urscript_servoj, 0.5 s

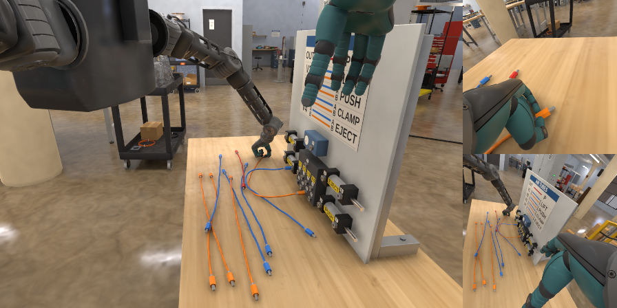R joints 107 62 -94 95 -53 75 148, 512 -243 513, -17 7 -98, 39 92 0, 96, tips 15 -12 123, 21 106 124, 4 106 125, -13 107 122. L joints 55 63 -116 55 -99 54 -9, 329 711 -1, 26 19 -95, 91 -39 17, 1, tips 18 -35 106, 18 -59 107, 7 -43 66, -10 -41 58. Torso joints 570. Base. Camera 478 -629 575, -22 90 -38, 97 24 0
servoj([1.8696, 1.0858, -1.6394, 1.6519, -0.9228, 1.3012, 2.5851]) # right
rq_move(0) # right
set_thumb([0.015, -0.012, 0.123]) # right
set_index([0.021, 0.106, 0.124]) # right
set_middle([0.004, 0.106, 0.125]) # right
set_ring([-0.013, 0.107, 0.122]) # right
servoj([0.9679, 1.1046, -2.0252, 0.9587, -1.7231, 0.9459, -0.1565]) # left
rq_move(252) # left
set_thumb([0.018, -0.035, 0.106]) # left
set_index([0.018, -0.059, 0.107]) # left
set_middle([0.007, -0.043, 0.066]) # left
set_ring([-0.010, -0.041, 0.058]) # left
set_torso([0.570])
set_base([0.000, 0.000, 0.0000])

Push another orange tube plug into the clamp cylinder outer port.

servoj([1.8696, 1.0868, -1.6396, 1.6532, -0.9229, 1.3013, 2.5856]) # right
servoj([1.0847, 1.2946, -2.0450, 1.2795, -1.9075, 1.0016, -0.0626]) # left
rq_move(255) # left
set_thumb([0.019, -0.046, 0.100]) # left
set_index([0.020, -0.048, 0.102]) # left
set_middle([0.007, -0.044, 0.063]) # left
set_ring([-0.010, -0.043, 0.055]) # left
set_base([0.000, 0.000, -0.0002])
